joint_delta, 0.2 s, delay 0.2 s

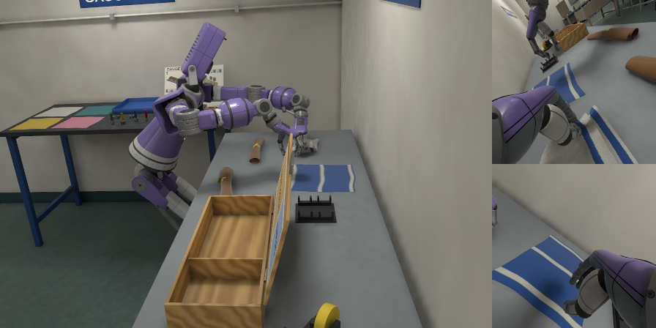R joints 140 72 -104 99 -102 61 -149, 569 -365 983, 0 0 -100, 100 0 0, 30, tips 15 24 124, 21 69 126, 4 70 125, -13 70 122. L joints 116 5 -83 49 111 -67 -52, 603 -91 905, 0 0 -100, 0 100 0, 0, tips 16 -42 123, 18 -57 126, 3 -52 125, -12 -49 122. Torso joints 362. Base. Camera 611 -2105 1628, -12 92 -37, 99 10 -6

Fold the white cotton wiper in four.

R500500500500500500500499t500500500i500500500m500501500r500500500 L510504506506501489509500t503474487i501521492m501509496r500501500
